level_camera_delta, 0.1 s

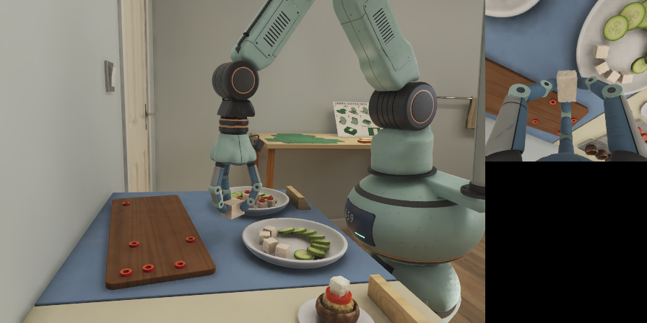R -16 228 674, 0 100 0, 37 0 -93, 33, tips 0 -23 147, 22 13 147, -22 12 146. Base. Camera 309, 1 20 98, 100 -3 0

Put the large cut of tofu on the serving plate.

R527500492501481500485t500501499i498498499m502499500
